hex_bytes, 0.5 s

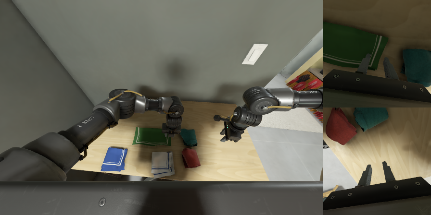R 339 571 239, 0 100 0, 26 0 97, 31. L 54 685 297, -4 100 0, 100 4 -6, 38. Base. Head 0 52. Camera 1503, 0 79 61, 100 0 0

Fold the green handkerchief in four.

800800800800800800B737FF80891D8047FC7E6B2E800800800800800
